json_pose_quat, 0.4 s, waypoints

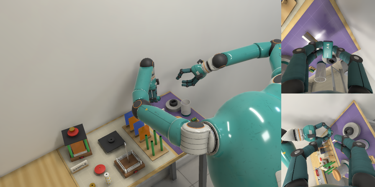R 526 -42 205, 59 56 -58, -26 -55 -80, 31, tips 0 -25 145, 12 23 146, -12 23 146. L 615 81 89, -1 -10 -99, 76 -64 6, 21, tips 0 18 145, 12 -20 146, -12 -19 146. Base. Camera -524 705 1161, 71 -34 -62, -50 -86 -11
{"right": {"position": [0.526, -0.042, 0.205], "rotation": [0.399, -0.850, 0.260, -0.226], "gripper": 0.031, "thumb": [0.000, -0.025, 0.145], "index": [0.012, 0.023, 0.146], "middle": [-0.012, 0.023, 0.146]}, "left": {"position": [0.615, 0.081, 0.089], "rotation": [0.045, 0.906, 0.419, -0.026], "gripper": 0.021, "thumb": [0.000, 0.018, 0.145], "index": [0.012, -0.020, 0.146], "middle": [-0.012, -0.019, 0.146]}, "base": [0.000, 0.000, 0.000]}

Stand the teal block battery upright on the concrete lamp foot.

{"right": {"position": [0.527, -0.043, 0.205], "rotation": [0.393, -0.851, 0.264, -0.227]}, "left": {"position": [0.588, 0.023, 0.158], "rotation": [0.179, 0.941, 0.267, -0.104], "gripper": 0.006, "thumb": [0.000, 0.005, 0.140], "index": [0.012, -0.009, 0.143], "middle": [-0.012, -0.007, 0.142]}}
